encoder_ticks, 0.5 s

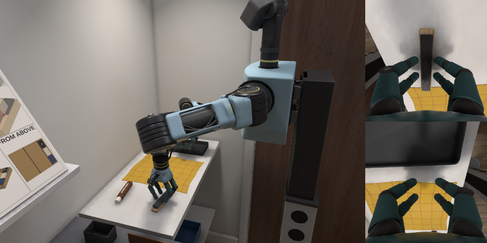R joints 19 19 -25 102 26 -110 -153, 444 -182 75, 0 0 -100, -100 -4 0, 34, tips 19 -25 131, 19 25 131, -19 25 131, -19 -25 131. L joints 83 44 -120 107 -107 59 64, 399 183 31, -1 0 -100, 100 -7 -1, 30, tips 19 24 131, 19 -22 131, -19 -22 131, -19 23 131. Torso joints 791. Base. Camera -36 970 702, 37 -85 -37, -92 -39 -3
2259,2267,1762,3208,2346,799,309,34,19,-25,131,19,25,131,-19,25,131,-19,-25,131,2990,2553,682,3262,833,2715,2780,30,19,24,131,19,-22,131,-19,-22,131,-19,23,131,791,0,0,2048

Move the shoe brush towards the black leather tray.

2258,2267,1762,3208,2346,799,309,34,19,-25,131,19,25,131,-19,25,132,-19,-25,132,2982,2551,679,3257,823,2706,2783,4,19,15,131,19,-14,131,-19,-14,131,-19,14,131,791,0,0,2048
